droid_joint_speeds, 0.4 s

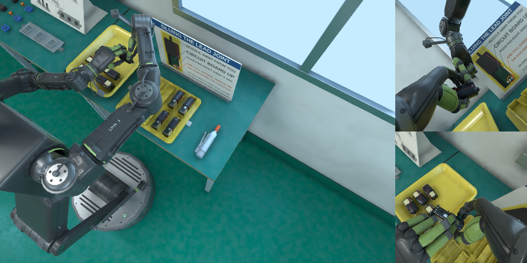R joints 91 9 -88 54 104 -74 33, 554 37 969, -56 22 -80, 81 36 -46, 36, tips 15 20 124, 24 72 125, 6 72 125, -10 40 66, -22 39 59. L joints 34 31 -58 122 -32 -62 59, 531 61 968, 81 -4 -59, -57 24 -79, 36, tips 15 -22 124, 23 -73 125, 6 -73 125, -10 -42 56, -22 -42 51. Torso joints 393. Base. Camera 145 -580 1797, 30 20 -93, 55 -84 0

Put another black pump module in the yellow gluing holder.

[-0.02, 0.01, -0.02, 0.07, -0.03, 0.03, 0.04, 0.86, 0.002, 0.018, -0.004, -0.002, -0.012, -0.002, 0.000, -0.009, -0.002, 0.000, 0.000, -0.005, 0.000, 0.000, 0.000, 0.00, 0.00, 0.00, 0.00, 0.00, 0.00, 0.00, 0.77, 0.000, 0.000, 0.000, 0.000, 0.000, 0.000, 0.000, 0.000, 0.000, 0.000, 0.000, 0.000, 0.000, 0.000, 0.000, 0.000, 0.000, 0.000, 0.000]
